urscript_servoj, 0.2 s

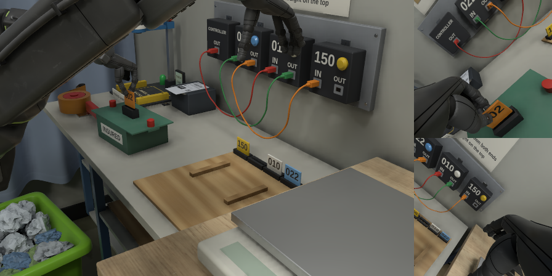R joints 138 41 -118 102 94 -68 58, 544 -168 345, 0 0 -100, 100 0 0, 81, tips 13 -10 103, 18 89 104, 3 90 105, -11 90 102, -24 88 86. L joints 120 82 -124 125 54 -62 62, 480 348 146, 5 4 -100, -99 -15 -6, 0, tips 12 -33 104, 19 -44 105, 4 -44 105, -9 -36 47, -18 -35 43. Torso joints 690. Base. Camera 75 -754 512, 47 79 -40, 86 -52 -1
servoj([2.4146, 0.7239, -2.0627, 1.7808, 1.6475, -1.1917, 1.0063]) # right
rq_move(0) # right
set_thumb([0.013, -0.010, 0.103]) # right
set_index([0.018, 0.089, 0.104]) # right
set_middle([0.003, 0.090, 0.105]) # right
set_ring([-0.011, 0.090, 0.102]) # right
set_little([-0.024, 0.088, 0.086]) # right
servoj([2.0888, 1.4292, -2.1685, 2.1889, 0.9472, -1.0837, 1.0750]) # left
rq_move(255) # left
set_thumb([0.012, -0.033, 0.104]) # left
set_index([0.019, -0.044, 0.105]) # left
set_middle([0.004, -0.044, 0.105]) # left
set_ring([-0.009, -0.036, 0.047]) # left
set_little([-0.018, -0.035, 0.043]) # left
set_torso([0.690])
set_base([0.000, 0.000, 0.0000])

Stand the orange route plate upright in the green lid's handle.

servoj([2.0719, 1.4250, -2.1755, 2.1875, 0.9267, -1.0708, 1.0909]) # left
set_thumb([0.014, -0.046, 0.098]) # left
set_index([0.017, -0.036, 0.102]) # left
set_middle([0.004, -0.039, 0.102]) # left
set_ring([-0.009, -0.036, 0.046]) # left
set_little([-0.018, -0.034, 0.044]) # left
set_base([0.000, 0.000, -0.0003])
